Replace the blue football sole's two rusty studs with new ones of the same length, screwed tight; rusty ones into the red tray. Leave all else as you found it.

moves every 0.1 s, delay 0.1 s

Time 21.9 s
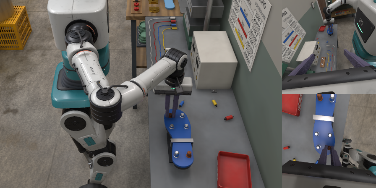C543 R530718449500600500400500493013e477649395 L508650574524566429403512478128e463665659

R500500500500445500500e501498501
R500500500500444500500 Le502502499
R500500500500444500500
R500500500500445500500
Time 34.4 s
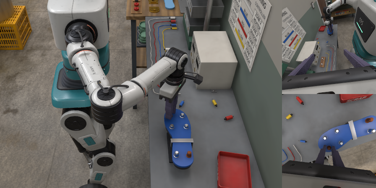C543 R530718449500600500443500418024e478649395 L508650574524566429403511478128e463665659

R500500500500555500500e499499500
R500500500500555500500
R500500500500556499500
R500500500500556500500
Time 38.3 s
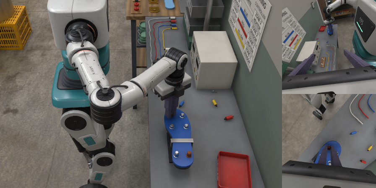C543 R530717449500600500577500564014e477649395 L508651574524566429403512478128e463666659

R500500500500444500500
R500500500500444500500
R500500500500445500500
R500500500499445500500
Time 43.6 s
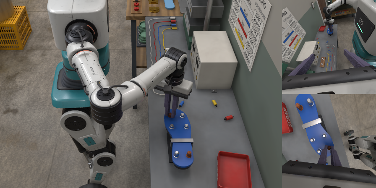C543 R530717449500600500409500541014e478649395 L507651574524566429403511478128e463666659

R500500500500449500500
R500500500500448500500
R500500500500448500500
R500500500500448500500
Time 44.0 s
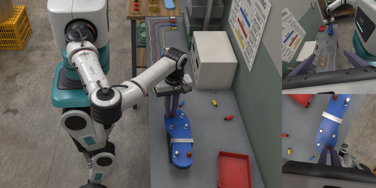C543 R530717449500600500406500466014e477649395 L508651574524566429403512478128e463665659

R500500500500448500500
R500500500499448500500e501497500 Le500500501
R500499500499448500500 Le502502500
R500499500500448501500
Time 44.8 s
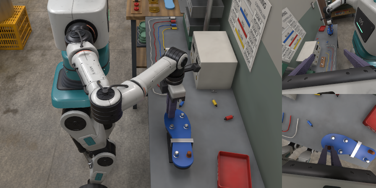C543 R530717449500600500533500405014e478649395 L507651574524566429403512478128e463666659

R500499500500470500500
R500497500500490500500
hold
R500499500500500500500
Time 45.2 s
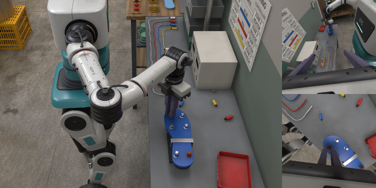C543 R530716449500600500565500424014e478649395 L507651574524566429403512478128e463666659

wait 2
R501497499
R502493498500501499500
R507487493499505496500
R513483487499508494500
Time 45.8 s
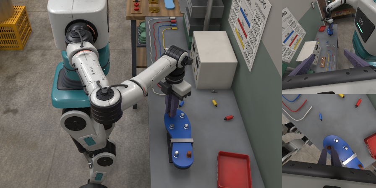C543 R530715449501600500564499423014e477649394 L508651574524566429403512478128e463666659

R520486479499511492500
R527491471498513490500
R530497468498514488500
R531500468499514488500
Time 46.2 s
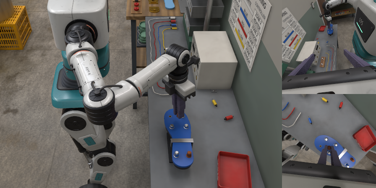C543 R538709440512599497551491414014e473648393 L507651574524566429403512478128e463666659

R531503468500514488500
R530505467500514488500
R530506467501513487500
R530507468501513487500
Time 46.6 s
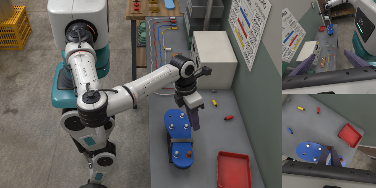C543 R552710426528596492529484406014e469649392 L508651574524566429403512478128e463666659

R530508468502513487500
R530508468503513487500
R530509468503513486500
R529510469503513486500
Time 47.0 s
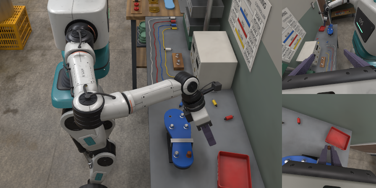C543 R565713411543589488507484402014e466650391 L508651574524566429403512478128e463666659

R529511469504512487500
R529511470505511487500
R528512471505511486500
R524513474505510487500
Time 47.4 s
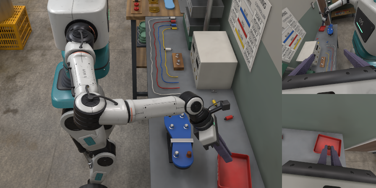C543 R577718398557581484486490401014e467651391 L508651574524566429403512478128e463666659

R518512482504507491500e507501501
R511508490502504494500e506499500
R505504496501502496500
hold
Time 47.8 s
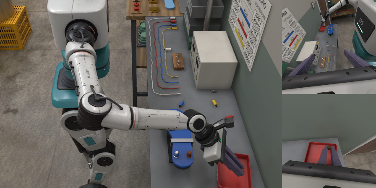C543 R585722389566573481474499403014e469652392 L508651574524566429403512478128e463666659

R500501500
hold
hold
hold
R500506500
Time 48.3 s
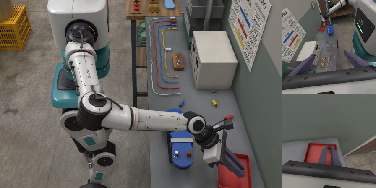C543 R586723389567572481474500404014e469652392 L508651574524566429403512478128e463666659

R499514500
R498521500
R498524501
R499520500
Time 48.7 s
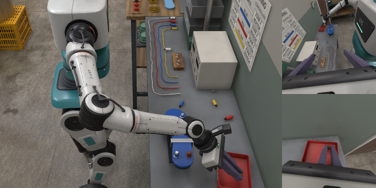C543 R585730389567572481474500404014e470653392 L508651574524566429403512478128e463666659

R499512500500500500520
R500505500
hold
hold
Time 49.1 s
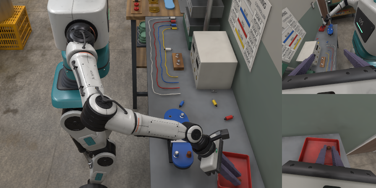C543 R585734389567572481474500404032e472654393 L507651574524566429403512478128e463666659

hold
hold
hold
hold
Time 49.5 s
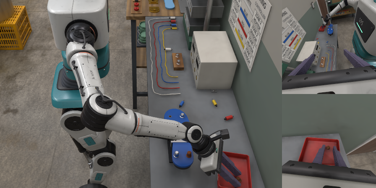C543 R585734389567572482474500403034e472654393 L507651574524566429403512478128e463666659

hold
R495494503500500501500
R490487507500500502500
R483477514500499504500
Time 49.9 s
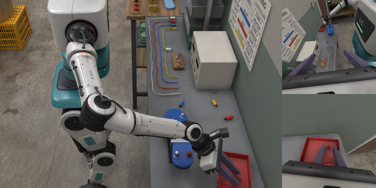C543 R584732390566572482474499403034e471654392 L508651574524566429403511478128e463666659

R478471522500499505500
R476470532500498506500
R477472539500498507500
R479476543501498507500
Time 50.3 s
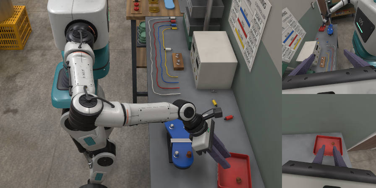C543 R574720401561577483476497403034e464651391 L507651574524566429403512478128e463666659

R481479546501498507500
R482482548500498506500
R483484551500498506500
R485485551501498507500
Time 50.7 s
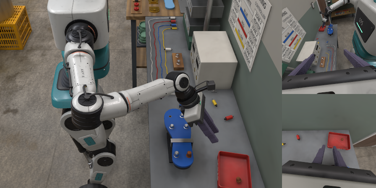C543 R566711421555582484479496402034e465650391 L507651574524566429403512478128e463666659

R486487552501498507500e530494509 Le500501500
R486489553501498507500
R487489553500498507500
R487491553501498507500
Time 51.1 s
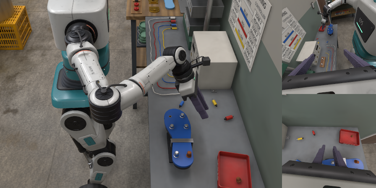C543 R560706443547587487482495402034e477648394 L507651574524566429403512478128e464666659

R488492553501498506500
R488493553501498506500e540490527
R489494553501498506500
R490494553501497506500
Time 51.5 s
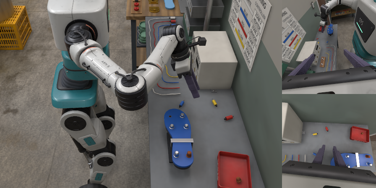C543 R555702466539591489486494401034e495645404 L507651574524566429403512478128e464666659

R490495554501497506500
R491496554501498506500
R492497554501498506500e531492545
R492498554501497506500e527494546
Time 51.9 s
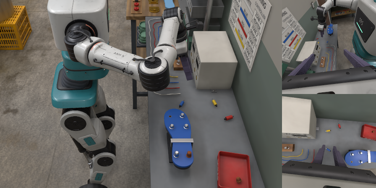C543 R551700490531595491490494401034e511643421 L508651574524566429403512478128e464666659

R492499554502497506500e523497547
R492501554502498506500e519498546
R493502554502498506500
R494503555502497506500
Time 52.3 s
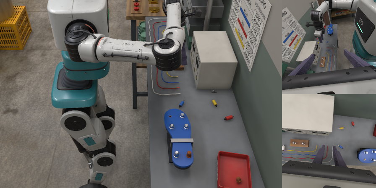C543 R547700514522597493494494400034e522640441 L508651574524566429403512478128e464666659

R495504555502497505500
R496506554501498505500
R497508553502498505500
R498512553502497505500
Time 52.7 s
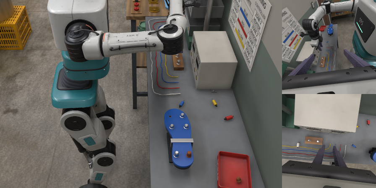C543 R545702538513599495497495400034e526641464 L507651574524566429403512478128e464666659

R500515552502497505500
R503521548502497505500
R507527543503498505500
R509531532503498504500
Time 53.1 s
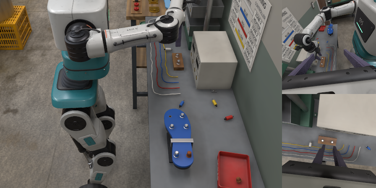C543 R545710559504600497502497400034e524645486 L507651574524566429403512478128e464666659

R510531521502498503500
R508523511
R505514504
R503506500
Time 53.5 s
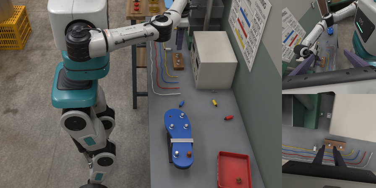C543 R548721568500600499504499400034e520652499 L508651574524566429403512478128e464666659

hold
hold
hold
hold
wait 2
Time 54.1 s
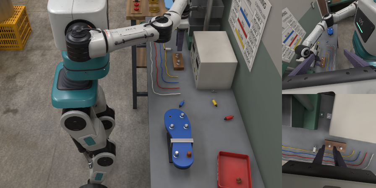C543 R549722568501600500504500400034e520653498 L508651574524566429403512478128e464666659

R499504499
R499508499500500500495
R499514498
R498518498500500501492
R498519498
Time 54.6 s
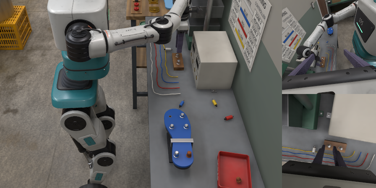C543 R548725567501600500504500400034e520655498 L507651574524566429403512478128e464666659

R500517499
R500512500
R500507500
hold
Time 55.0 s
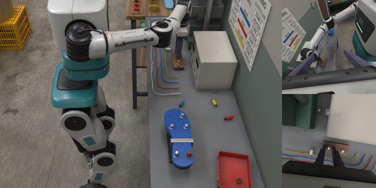C543 R548732567500600500504500400026e519658498 L508651574524566429403512478128e464666659

R500501500
R500500500500500499474
hold
R500500500500500500500
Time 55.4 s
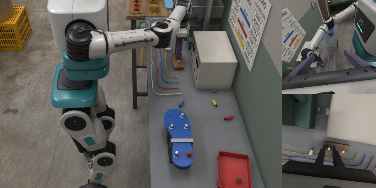C543 R548733567500600499504499400026e519659498 L508651574524566429403512478128e464666659

hold
hold
hold
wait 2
R500496500
